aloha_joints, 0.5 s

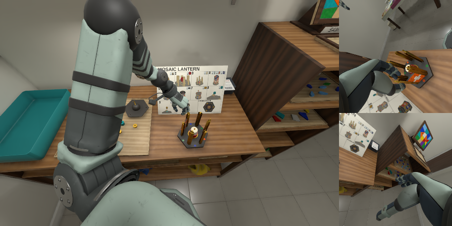R joints 169 53 58 123 79 -21 -25, 403 -254 422, 1 0 -100, 100 0 1, 81, tips 13 -10 103, 18 89 104, 3 90 105, -11 90 102. L joints 141 7 -22 112 -49 -20 -82, 461 206 197, 14 5 -99, -17 98 3, 19, tips 12 -23 105, 20 -55 105, 6 -55 105, -8 -34 55. Torso joints 739. Base. Head 33 53. Camera 116 38 684, 51 33 -80, 55 -84 0
[2.465, 0.117, -0.381, 1.951, -0.852, -0.356, -1.439, 0.24, 0.012, -0.023, 0.105, 0.020, -0.055, 0.105, 0.006, -0.055, 0.105, -0.008, -0.034, 0.055, 2.952, 0.924, 1.008, 2.151, 1.379, -0.370, -0.429, 1.00, 0.013, -0.010, 0.103, 0.018, 0.089, 0.104, 0.003, 0.090, 0.105, -0.011, 0.090, 0.102, 0.739, 0.000, 0.000, 0.000, 0.578, 0.920]

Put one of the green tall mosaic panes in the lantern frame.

[2.575, 0.312, -0.658, 2.038, -0.758, -0.216, -1.279, 0.24, 0.012, -0.023, 0.104, 0.020, -0.055, 0.105, 0.005, -0.056, 0.105, -0.008, -0.034, 0.055, 2.951, 0.923, 1.007, 2.150, 1.379, -0.369, -0.430, 1.00, 0.013, -0.010, 0.103, 0.018, 0.089, 0.104, 0.003, 0.090, 0.105, -0.011, 0.090, 0.102, 0.739, 0.000, 0.000, 0.000, 0.577, 0.919]
